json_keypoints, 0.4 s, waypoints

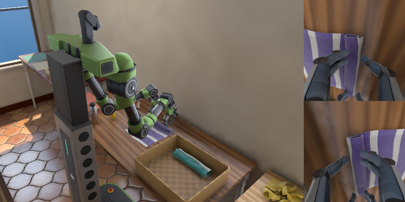R 567 -88 855, -17 0 -99, -99 0 17, 28, tips 0 -23 145, 12 22 146, -12 22 147. L 562 68 856, -18 0 -98, 98 0 -18, 28, tips 0 23 145, 12 -22 146, -12 -22 146. Base. Camera -565 -1195 1920, 58 66 -48, 76 -65 1
{"right": {"points": [587.7, -88.6, 973.7, 590.9, -88.4, 851.4, 543.8, -88.2, 859.5], "thumb": [0.0, -23.1, 145.2], "index": [11.5, 21.7, 146.4], "middle": [-11.5, 21.9, 146.5]}, "left": {"points": [583.4, 67.6, 973.7, 585.4, 67.7, 851.4, 538.5, 67.7, 859.9], "thumb": [0.0, 23.0, 145.3], "index": [11.5, -21.6, 146.3], "middle": [-11.5, -22.0, 146.4]}, "base": [0.0, 0.0, 0.000]}

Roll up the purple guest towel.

{"right": {"points": [605.5, -88.8, 941.4, 596.6, -88.8, 819.4, 550.5, -88.7, 832.1], "thumb": [0.0, -23.2, 145.2], "index": [11.5, 21.8, 146.3], "middle": [-11.5, 22.0, 146.5]}, "left": {"points": [601.4, 68.3, 941.4, 592.7, 68.2, 819.3, 546.8, 68.2, 831.9], "thumb": [0.0, 23.1, 145.2], "index": [11.5, -21.7, 146.3], "middle": [-11.5, -22.1, 146.3]}}
